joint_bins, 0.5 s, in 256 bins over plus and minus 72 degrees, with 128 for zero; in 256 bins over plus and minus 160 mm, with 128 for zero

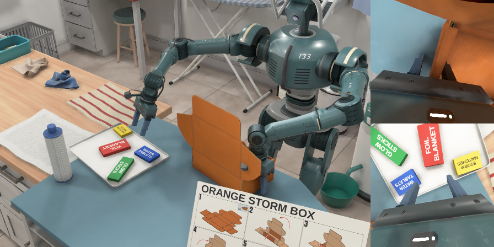R joints 81 59 -83 84 -112 74 -132, 576 -408 78, 36 -15 -92, -35 -94 2, 70. L joints 95 23 -111 80 -89 76 -132, 532 132 21, 7 12 -99, -15 -98 -13, 40. Torso joints 480. Base. Camera 1574 720 1086, -63 -55 -55, -64 77 -4

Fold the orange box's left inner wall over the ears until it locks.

126 106 130 76 129 108 106 163 130 133 134 133 134 128 127 93 129 128 128 128
